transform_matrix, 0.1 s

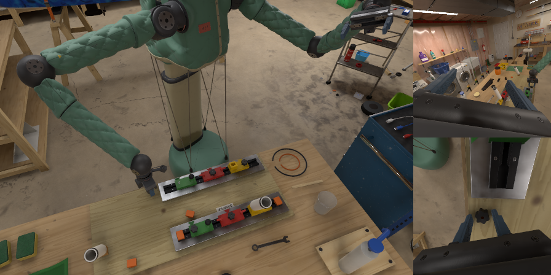R 444 -661 31, 0 0 -100, 99 -14 0, 42. L 813 67 681, 26 -96 -7, -88 -21 -42, 110. Base. Camera 1075 -865 1124, -48 43 -76, 67 74 -1
right matrix: 0.142 0.990 -0.004 0.444 0.990 -0.142 0.002 -0.661 0.001 -0.004 -1.000 0.031; gripper: 0.042
left matrix: -0.392 -0.882 0.263 0.813 -0.175 -0.209 -0.962 0.067 0.903 -0.423 -0.073 0.681; gripper: 0.110
base: 0.000 0.000 0.000

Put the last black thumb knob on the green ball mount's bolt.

right matrix: 0.143 0.990 -0.003 0.444 0.990 -0.143 0.000 -0.661 0.000 -0.003 -1.000 0.027
left matrix: -0.391 -0.882 0.263 0.813 -0.176 -0.209 -0.962 0.067 0.904 -0.422 -0.073 0.681
